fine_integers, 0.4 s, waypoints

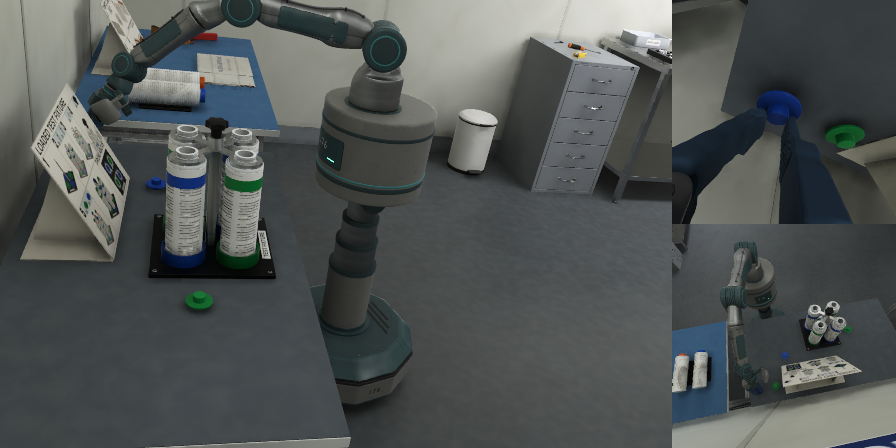R 796 -328 804, 52 1 -85, -1 100 0, 23. Base. Camera 1080 1515 1584, -48 -74 -48, -87 47 15
79578,-32787,80412,-60,25890,78,2281,0,0,0

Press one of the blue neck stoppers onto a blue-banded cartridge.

78045,-22788,91471,-462,25889,238,0,2,-9,-1
